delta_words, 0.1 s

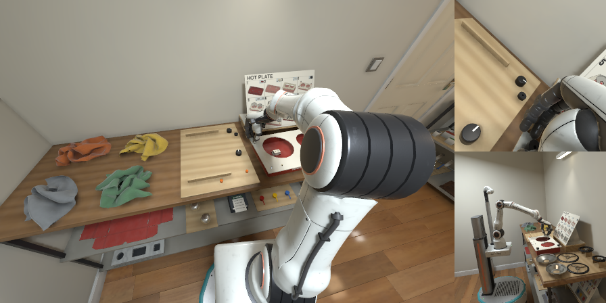R 137 529 634, 1 100 1, -38 0 92, 26, tips 20 42 177, 34 89 178, 9 90 178, -14 57 94, -30 55 85. Base. Head -5 45. Camera 621, 0 71 71, 100 0 0

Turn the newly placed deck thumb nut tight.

R right 20 up 1 near 5 tipaway 0 close 2t502502499i500500500m500499500r500501499l500500500 B500500500 E500499
